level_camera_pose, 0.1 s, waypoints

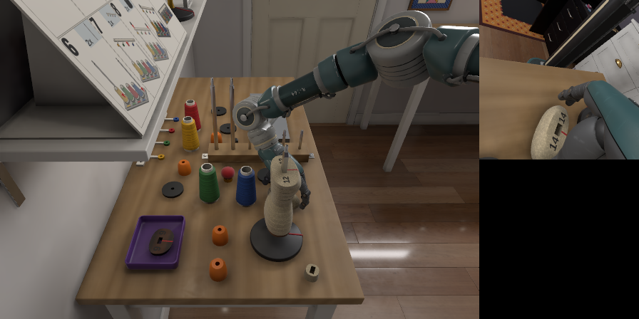R 111 559 551, -2 100 -3, 76 -1 -65, 96, tips 15 -12 123, 24 106 124, 6 106 125, -10 40 66, -22 39 60. Base. Camera 591, 0 63 77, 100 1 0
R528640388498600497576499435096t500500500i500500500m500500500r500500500l500500500 B500500500

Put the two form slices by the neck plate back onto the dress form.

R528641388498600497576500435096
